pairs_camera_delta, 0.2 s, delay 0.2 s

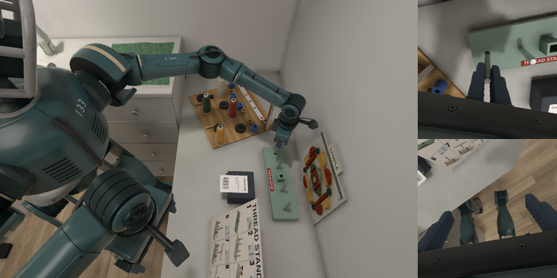R -105 194 460, 4 57 82, -41 76 -51, 110. L 272 16 894, 4 57 82, -41 76 -51, 9. Base. Camera 858, -4 -57 -82

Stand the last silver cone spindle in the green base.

R: position x=+0 y=+0 z=+0 | L: position x=+0 y=+5 z=+10 rotation rx=-0.4 ry=+0.2 rz=-0.1 grip=-3 | base forward=+0 left=+0 turn_left=+0.0
